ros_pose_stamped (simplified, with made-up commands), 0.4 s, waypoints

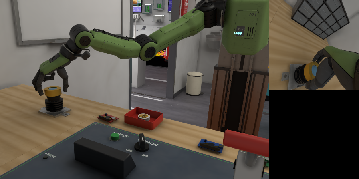R 630 -569 938, -15 -21 -97, 81 -59 0, 66, tips 15 6 125, 24 87 126, 7 87 126, -10 40 66. Camera 1162 62 1185, -84 -46 -30, -49 87 2
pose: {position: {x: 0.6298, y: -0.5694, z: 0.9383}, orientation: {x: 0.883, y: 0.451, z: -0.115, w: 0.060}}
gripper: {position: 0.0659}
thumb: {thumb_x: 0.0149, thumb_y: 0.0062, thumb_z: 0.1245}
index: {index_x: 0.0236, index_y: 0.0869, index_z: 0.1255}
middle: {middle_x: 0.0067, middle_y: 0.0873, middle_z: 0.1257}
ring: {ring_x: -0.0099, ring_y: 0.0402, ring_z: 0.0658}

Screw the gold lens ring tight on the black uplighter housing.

pose: {position: {x: 0.6301, y: -0.5691, z: 0.9381}, orientation: {x: 0.883, y: 0.451, z: -0.115, w: 0.061}}
gripper: {position: 0.0362}
thumb: {thumb_x: 0.0169, thumb_y: 0.0413, thumb_z: 0.1185}
index: {index_x: 0.0227, index_y: 0.0677, index_z: 0.1236}
middle: {middle_x: 0.0058, middle_y: 0.0679, middle_z: 0.1220}
ring: {ring_x: -0.0099, ring_y: 0.0402, ring_z: 0.0628}
